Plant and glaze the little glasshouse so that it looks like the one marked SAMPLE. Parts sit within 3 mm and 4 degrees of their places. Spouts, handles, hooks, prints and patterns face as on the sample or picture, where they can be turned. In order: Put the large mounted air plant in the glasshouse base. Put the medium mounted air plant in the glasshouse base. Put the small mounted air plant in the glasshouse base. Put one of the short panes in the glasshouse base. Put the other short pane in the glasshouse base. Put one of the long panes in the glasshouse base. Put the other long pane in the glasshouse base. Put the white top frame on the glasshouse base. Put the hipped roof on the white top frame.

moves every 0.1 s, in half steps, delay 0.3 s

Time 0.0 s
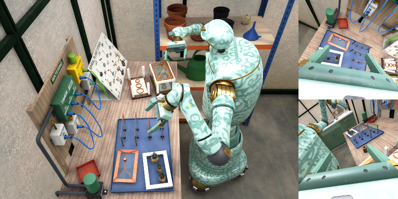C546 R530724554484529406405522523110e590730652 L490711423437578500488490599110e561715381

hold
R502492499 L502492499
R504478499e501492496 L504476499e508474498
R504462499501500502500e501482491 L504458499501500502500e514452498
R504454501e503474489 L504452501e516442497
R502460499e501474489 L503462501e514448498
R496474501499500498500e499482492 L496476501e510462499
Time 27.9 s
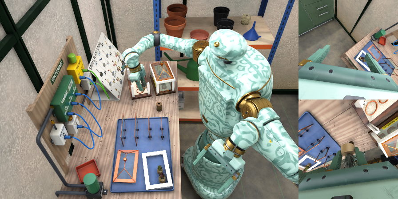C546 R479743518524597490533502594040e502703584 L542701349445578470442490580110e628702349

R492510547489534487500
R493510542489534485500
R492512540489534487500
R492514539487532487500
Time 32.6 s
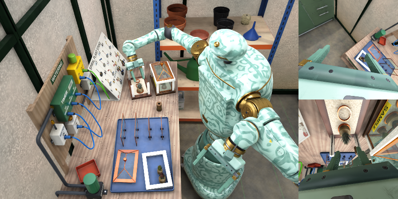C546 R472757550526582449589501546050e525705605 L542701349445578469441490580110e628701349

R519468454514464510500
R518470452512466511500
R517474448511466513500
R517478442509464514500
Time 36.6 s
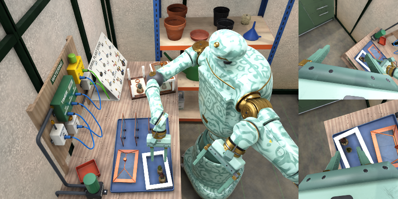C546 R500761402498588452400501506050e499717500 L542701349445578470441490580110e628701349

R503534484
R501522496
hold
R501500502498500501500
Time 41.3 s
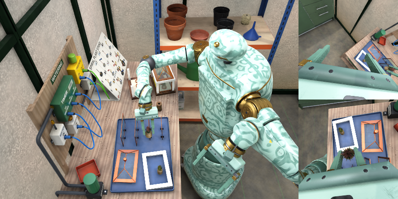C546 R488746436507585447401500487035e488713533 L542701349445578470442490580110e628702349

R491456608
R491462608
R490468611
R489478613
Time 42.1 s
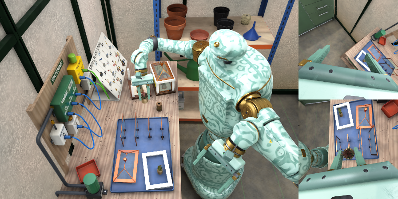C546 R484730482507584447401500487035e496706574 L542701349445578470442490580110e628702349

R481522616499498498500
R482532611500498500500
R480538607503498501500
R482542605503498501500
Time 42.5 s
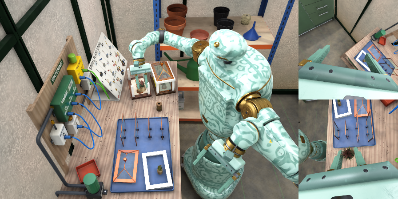C546 R480731505508584447401501485035e509704592 L542701349445578470442490580110e628702349

R481546603500498500500
R481550601500496500500
R482552599
R482556594
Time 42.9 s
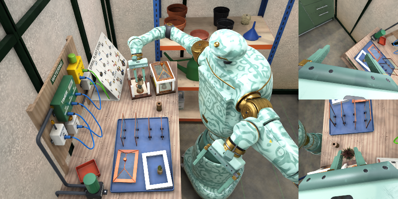C546 R476740528509585447401500484035e523702603 L542701349445578470442490580110e628702349

R484556592503498501500
R486558585
R487560576
R491568556500498500500
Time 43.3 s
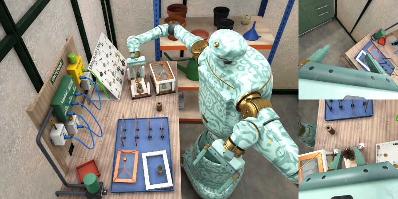C546 R472751548510584447402500482035e530701608 L542701349445578470442490580110e628702349

R495572535
R497562516
R499544504
R502524499
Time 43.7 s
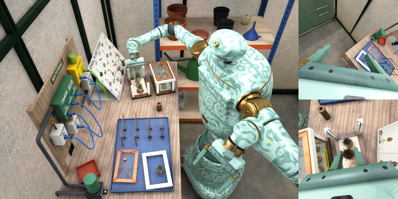C546 R469764562511584447402500480035e531701608 L542701349445578470441490580110e628702349

hold
hold
hold
R500506500
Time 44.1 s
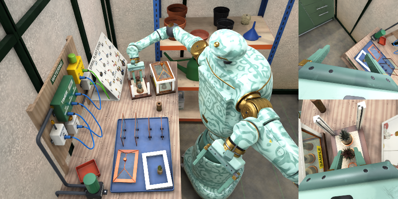C546 R469773563510585448402500480035e529704607 L542701349445578470441490580110e628702349

R500514500
R502518499
R502516499503500501500
R502514499
R502512499
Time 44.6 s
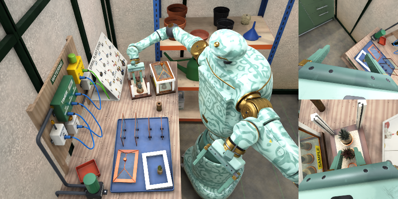C546 R468775563510585448402500481035e529704607 L542701349445578470441490580110e628702349

hold
hold
hold
R500500500500500500510
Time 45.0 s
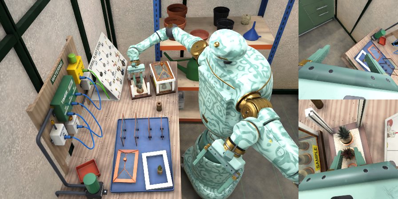C546 R469777563510585449402500480035e529705607 L542701349445578470441490580110e628702349

R500500500500500500508
hold
hold
R501496502
R498482507
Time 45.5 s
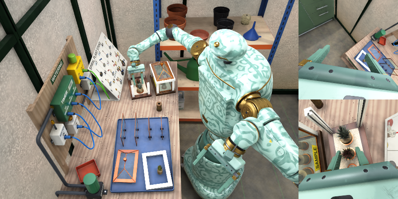C546 R469778563510585449402500480045e529705607 L542701349445578470441490580110e628702349

R498466513
R497446518
R496432514
R496426487
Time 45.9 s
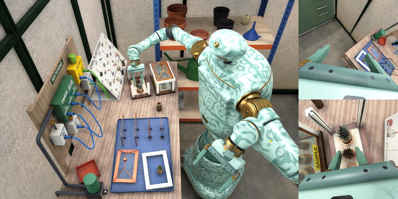C546 R468776563510585449402500481043e529705607 L542701349445578470441490580110e628702349

R494424456
R496430430
R497436415500500500496
R497442406
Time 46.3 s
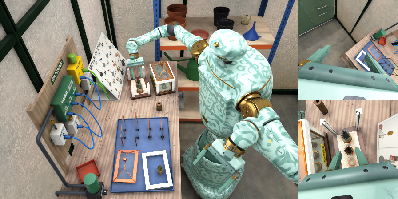C546 R468763565510585449402499481043e531702608 L542701349445578469441490580110e628702349

R498446404498498501500
R499448399e456504474
R499450399
R500454397498498501500
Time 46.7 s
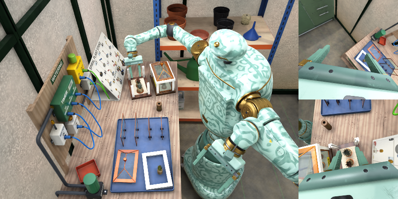C546 R467750548510585449402499481043e527702606 L542701349445578469441490580110e628701349

R504462396
R506468395497498499500
R507472394496498499500
R511478391496496499500
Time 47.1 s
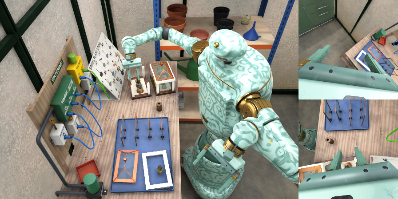C546 R467740527510585448402499479039e517704599 L542701349445578469441490580110e628701349

R513484391496496499497
R514492390496496499500
R517498391494496500500
R519504391494496500500
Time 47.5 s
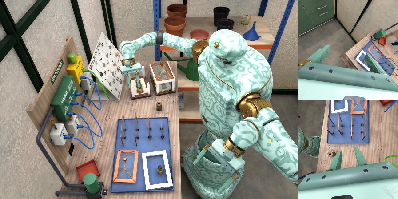C546 R469734505512584447403500477039e506706588 L542701349445578469441490580110e628701349

R521510390494496500500
R524518393491494499500
R526524395491494497500
R528530398489494497500
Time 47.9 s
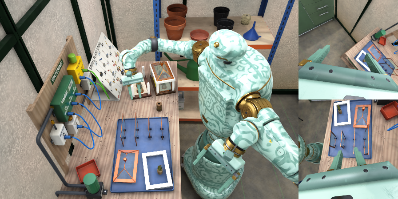C546 R472733481514582445403500474036e496708573 L542701349445578469441490580110e628701349

R528536400489492497500
R531542401489492497500
R532546405489492497500
R535550407486492496500
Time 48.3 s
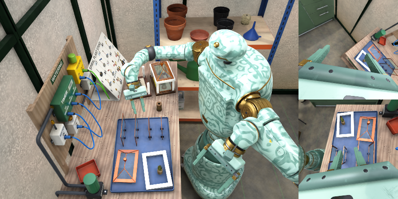C546 R478738459519579441405500470036e491713557 L542701349445578469441490580110e628701349

R534552411486492496500
R533554414486492496500
R533556415486494496500
R533556420488494496500
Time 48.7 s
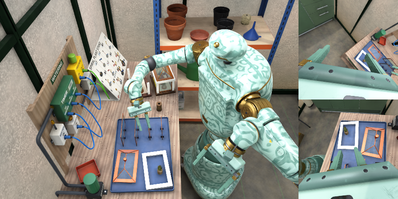C546 R485747438525573436407500464036e490722541 L542701349445578469441490580110e628701349

R531554427490494495500
R526554437490494495500
R521556447491496497500
R514550466
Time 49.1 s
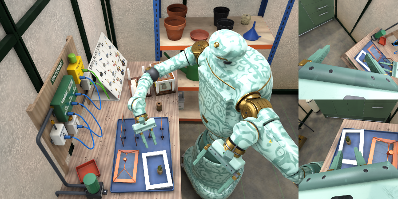C546 R492758420531566432409500459036e494730526 L542701349445578469441490580110e628701349

R507540483
R503522495
hold
hold
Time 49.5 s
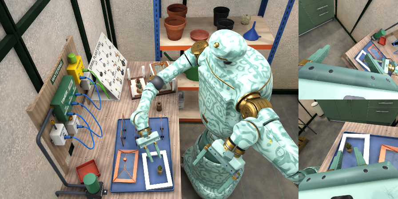C546 R497769409536561429410501456036e500737516 L542701349445578469441490580110e628701349

R499500503
R500502500
R503508495
R507516489
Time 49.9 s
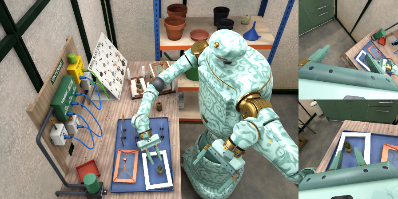C546 R497772408535561429410501456036e501738515 L542701349445578470441490580110e628702349

R510524484
R511528482
R509526482
R510524484
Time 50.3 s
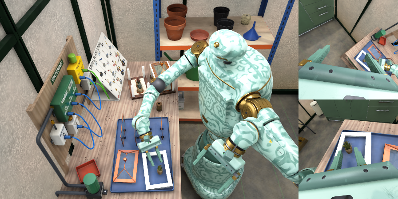C546 R498775406535561429410501456036e502738514 L542701349445578470441490580110e628702349

R508520485
R506518487
hold
hold
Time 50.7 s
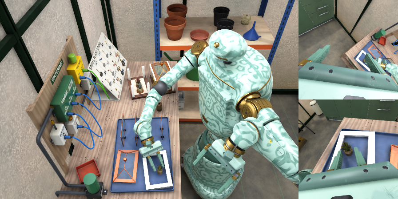C546 R500780402535561429410501456036e505740509 L542701349445578470441490580110e628702349

hold
R500500500501500502497
R500500500501498502497
R502498499500500500497
hold
